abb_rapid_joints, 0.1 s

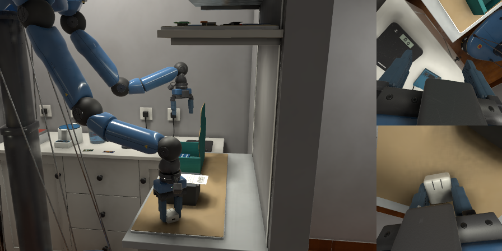R joints 28 25 56 0 -81 -143, 518 -447 26, 0 0 -100, 91 42 0, 41. L joints 12 27 84 7 -110 -69, 586 292 203, 4 -12 -99, -87 -50 3, 94. Torso joints 845. Base. Camera 522 -1387 562, 5 97 -25, 100 -6 0
T_ROB_R: MoveAbsJ [27.8,25.1,55.8,-0.1,-81.0,-142.9], vmax, fine, tool0;
T_ROB_R: g_MoveTo 41.1;
T_ROB_L: MoveAbsJ [11.6,27.3,84.0,7.4,-110.5,-69.0], vmax, fine, tool0;
T_ROB_L: g_MoveTo 94.0;
Set_torso [845.0];
Set_base [0.0,0.0,0.0];

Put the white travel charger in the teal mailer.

T_ROB_R: MoveAbsJ [27.8,24.9,56.8,-0.1,-81.7,-142.9], vmax, fine, tool0;
T_ROB_R: g_MoveTo 35.2;
Set_base [0.0,-0.1,0.0];
